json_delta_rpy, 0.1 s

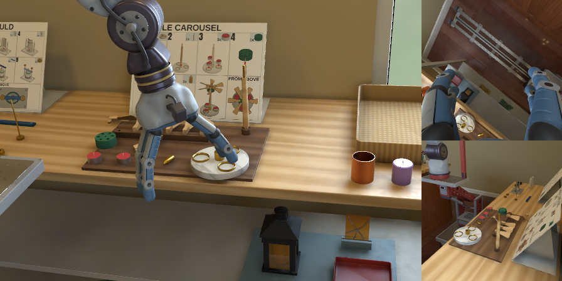R 700 42 271, 23 -3 -97, -77 -62 -16, 126, tips 18 -74 147, 18 74 147, -18 74 147, -18 -74 147. Base. Camera 958 -717 731, -24 86 -45, 97 24 -7

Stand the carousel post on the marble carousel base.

{"arm": {"position": {"x": -0.1, "y": 0.1, "z": 0.0}}}
